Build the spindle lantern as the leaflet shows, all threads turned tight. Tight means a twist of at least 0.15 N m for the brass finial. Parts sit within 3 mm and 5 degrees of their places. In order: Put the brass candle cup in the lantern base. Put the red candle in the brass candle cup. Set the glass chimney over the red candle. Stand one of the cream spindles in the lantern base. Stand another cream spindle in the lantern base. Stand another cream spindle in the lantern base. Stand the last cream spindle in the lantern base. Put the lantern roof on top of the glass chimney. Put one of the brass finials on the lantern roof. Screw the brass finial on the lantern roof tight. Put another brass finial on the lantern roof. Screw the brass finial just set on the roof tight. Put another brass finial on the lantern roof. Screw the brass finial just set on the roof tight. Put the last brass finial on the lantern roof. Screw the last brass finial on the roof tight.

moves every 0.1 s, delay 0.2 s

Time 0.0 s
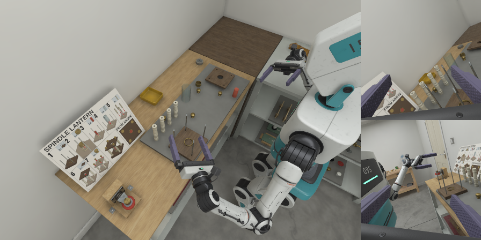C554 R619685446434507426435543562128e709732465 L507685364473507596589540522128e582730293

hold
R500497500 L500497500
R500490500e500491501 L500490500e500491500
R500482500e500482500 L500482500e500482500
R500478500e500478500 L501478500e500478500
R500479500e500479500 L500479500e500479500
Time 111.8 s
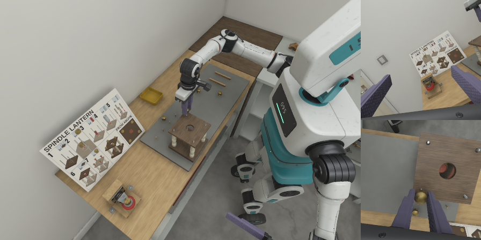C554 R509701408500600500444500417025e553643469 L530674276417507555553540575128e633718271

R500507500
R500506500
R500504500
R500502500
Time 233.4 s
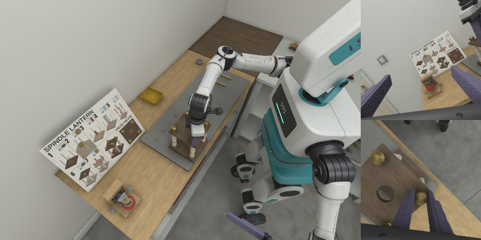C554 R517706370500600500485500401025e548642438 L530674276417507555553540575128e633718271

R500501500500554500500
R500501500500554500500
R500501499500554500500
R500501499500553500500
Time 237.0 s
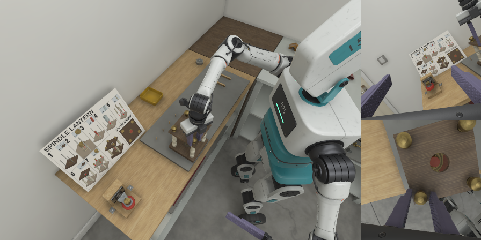C554 R517706370500600500573500569038e551630436 L530674276417507555553540575128e633718271

R499500500500450500500
R500500500500450500500
R500500500500450500500
R500500500500450500500
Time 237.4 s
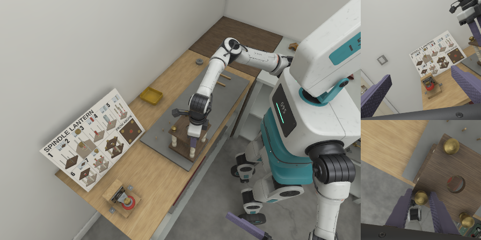C554 R517706370500600500505500600038e550634437 L530674276417507555553540575128e633718271

R500500500500451500500
R500500500500451500500
R500501500500450500500
R500500500500450500500e499503501
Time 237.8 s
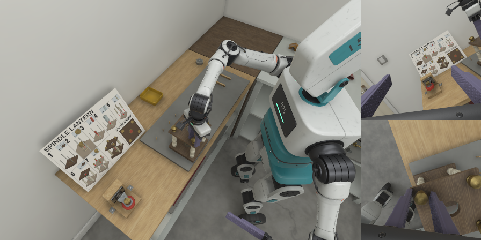C554 R517706370500600500434500576038e549637438 L530674276417507555553540575128e633718271

R500500500500450500500
R500500500500450500500
R500500500500451500500
R500500500500451500500
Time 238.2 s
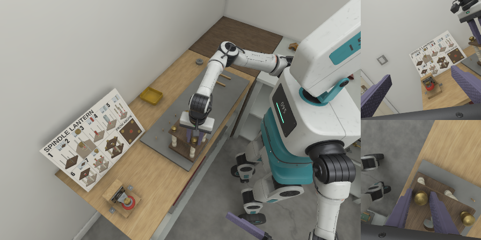C554 R517706370500600500400500509038e548639438 L530674276417507555553540575128e633718272

R500500500500450500500
R500500500500450500500
R500500500501450500500
R500500500501450500500
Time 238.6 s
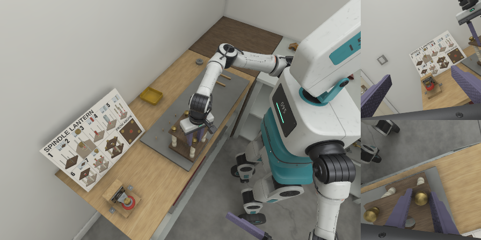C554 R517706370500600500422499438038e548642439 L530674276417507555553540575128e633718272

R500500500500454500500
R500500500500472500500
R500500500500490500500
hold
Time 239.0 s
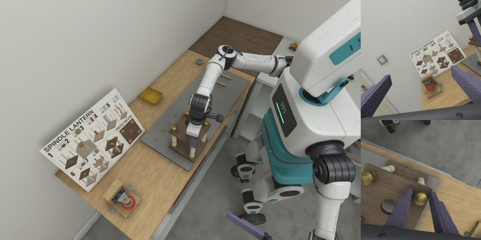C554 R517706370500600500473500404038e547643439 L530674276417507555553540575128e633718272

hold
R500500500500501500476
hold
hold
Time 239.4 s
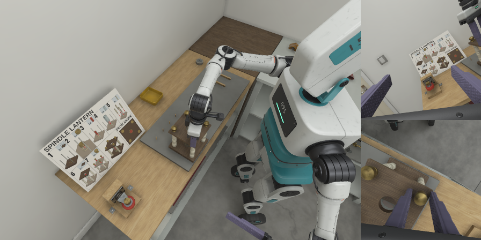C554 R517706370500600500474500403038e547643439 L530674276417507555553540575128e633718272

hold
R500500500500503500500
R500500500500521500500
R500500500500540500500
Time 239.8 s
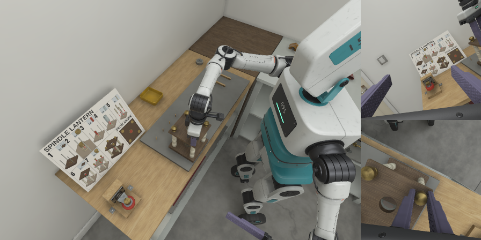C554 R517706370500600500473500404026e547643439 L530674276417507555553540575128e633718272

R500500500500548500500e502492500
R500500500500549500500
R500500500500549500500
R500500500500549500500
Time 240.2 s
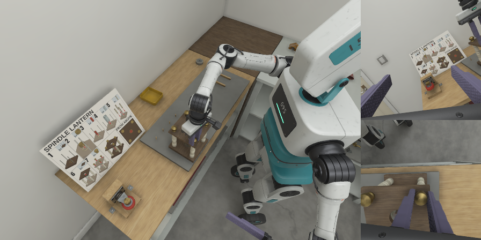C554 R517706370500600500419500442026e548641438 L530674276417507555553540575128e633718271

R500500500500549500500
R500501500500550500500
R500501500500550500500
R500501500500549500500
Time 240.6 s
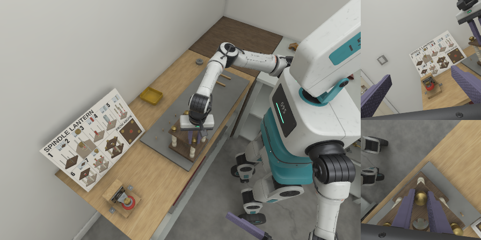C554 R517706370500600500401500514026e548639438 L530674276417507555553540575128e633718271

R500501500500549500500
R500501500500549500500
R500501500500549500500
R501501500500549500500
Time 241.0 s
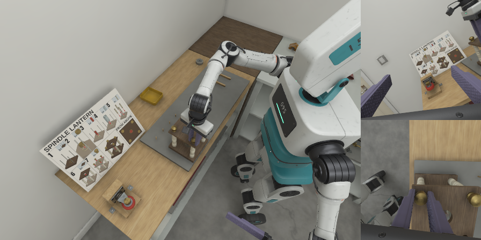C554 R517706370500600500437500578026e549637438 L530674276417507555553540575128e633718271

R501501500500550500500e503491499
R501501500500550500500
R501501500500549500500
R501501500500549500500
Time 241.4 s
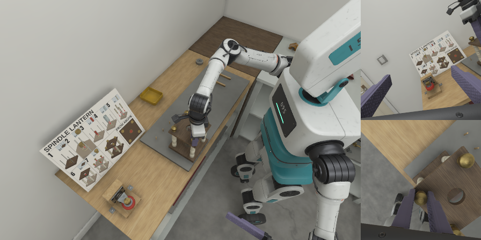C554 R517706370500600500508500600026e550634437 L530674276417507555553540575128e633718271

R501501499500549500500
R501501499500547500500
R500501499500539500500
R500501499500531500500
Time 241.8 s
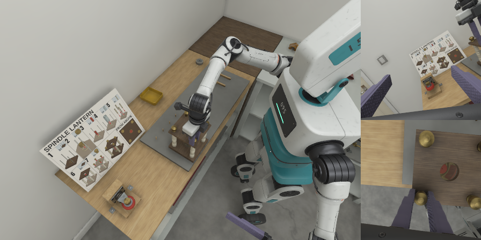C554 R517706370500600500573500568026e551631436 L530674276417507555553540575128e633718271

R500501499500527500500
R500501499500526500500
R500501499500526500500
R500501500500526500500
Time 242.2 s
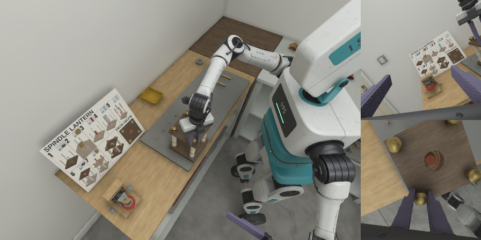C554 R517706370500600500595500530026e552629436 L530674276417507555553540575128e633718271

R500500500500526500500
R500500500500525500500
R500500501500516500500
hold
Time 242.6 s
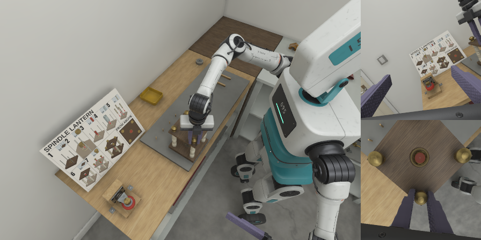C554 R517706370500600500600500492026e552627435 L530674276417507555553540575128e633718271

hold
R500500500500501500512
hold
hold
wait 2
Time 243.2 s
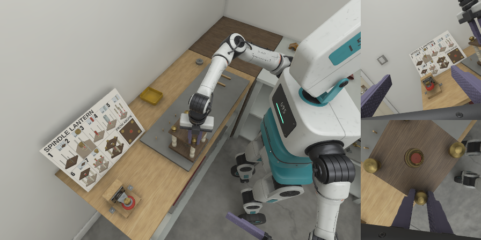C554 R517706370500600500599500488026e553627435 L530674276417507555553540575128e633718271

hold
R500500500
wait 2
R500492500
R501483501501499500500
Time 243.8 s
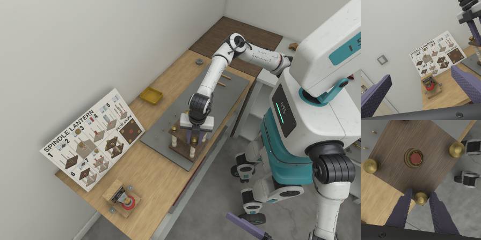C554 R517706370500600500599500487038e553627435 L530674276417507555553540575128e633718271

R502475502502497500500
R505470503503493500500
R507470506505489500500
R510474508506486500500
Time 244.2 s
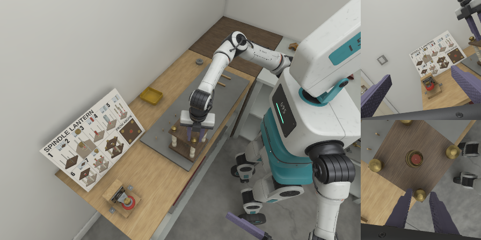C554 R518698370500600502600501491038e555622435 L530674276417507555553540575128e633718271

R511477509507484500500
R510477510508484500540
R510477510508484501540
R510477509508484502540
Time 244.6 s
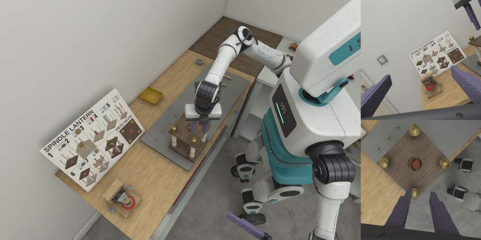C554 R522686374498599511599501513038e558617433 L530674276417507555553540575128e633718271

R510477509507484502540
R510477509507484502540
R509478510507484503540
R509481509507483503525
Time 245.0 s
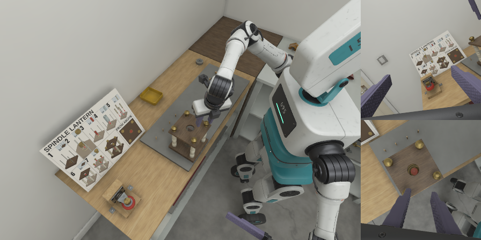C554 R526676378491597521593500537064e562611433 L530674276417507555553540575128e633718271

R508489508507484504500e510487505
R508499508506484504500e508489507
R508511508506484504500
R507519507506484505500
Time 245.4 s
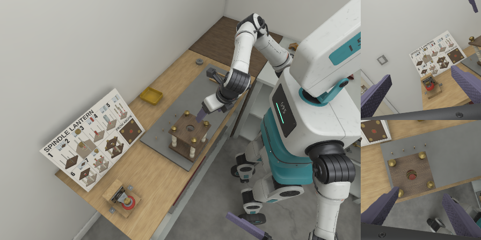C554 R530669382479594527581500559100e566605436 L530674276417507555553540575128e633718272

R506522506505484505500
R506520505504486505500
R505515504503489503500
R503509502502493502500
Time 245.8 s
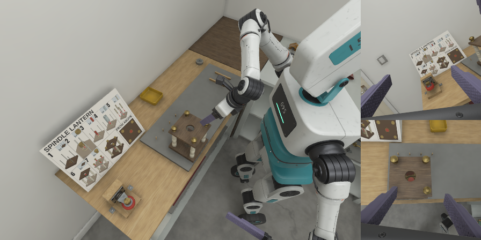C554 R533677385465590528563500577100e567604440 L530674276417507555553540575128e633718272

R501505501
hold
hold
hold
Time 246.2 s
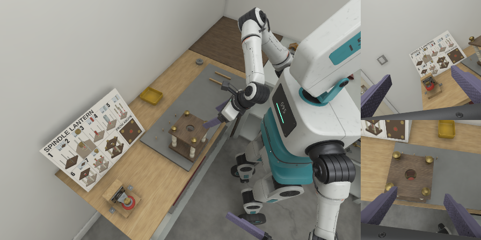C554 R534681386460588527556500583100e567605440 L530674276417507555553540575128e633718272

hold
hold
hold
hold
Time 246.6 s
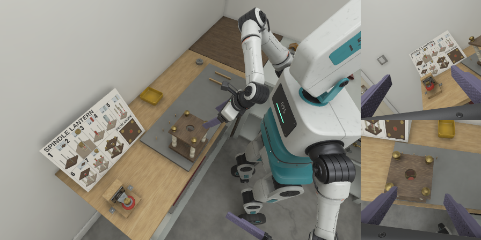C554 R534681386461588527557500582100e567605440 L530674276417507555553540575128e633718272

hold
hold
hold
hold
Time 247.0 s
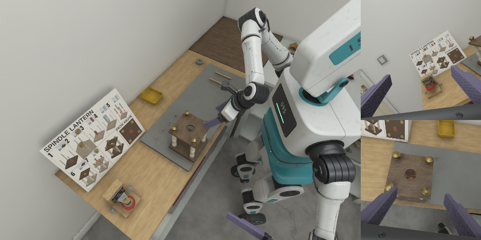C554 R534681386461588527557500582100e567605440 L530674276417507555553540575128e633718272

done
